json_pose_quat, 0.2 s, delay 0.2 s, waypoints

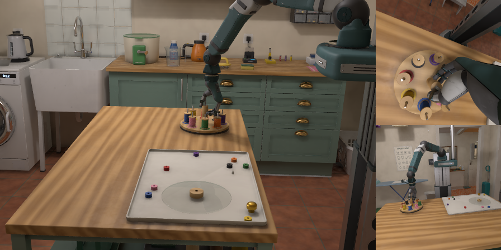R 553 -343 951, 55 -22 -81, -75 30 -59, 31, tips 16 23 124, 25 69 125, 6 70 124. Base. Camera 399 1516 1469, 12 -94 -31, -99 -13 2
{"arm": {"position": [0.553, -0.343, 0.951], "rotation": [0.175, -0.532, 0.788, -0.256], "gripper": 0.031, "thumb": [0.016, 0.023, 0.124], "index": [0.025, 0.069, 0.125], "middle": [0.006, 0.070, 0.124]}, "base": [0.000, 0.000, 0.000]}

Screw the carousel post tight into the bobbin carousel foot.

{"arm": {"position": [0.554, -0.343, 0.951], "rotation": [0.190, -0.561, 0.764, -0.257], "gripper": 0.033, "thumb": [0.016, 0.021, 0.124], "index": [0.025, 0.071, 0.125], "middle": [0.006, 0.072, 0.124]}}
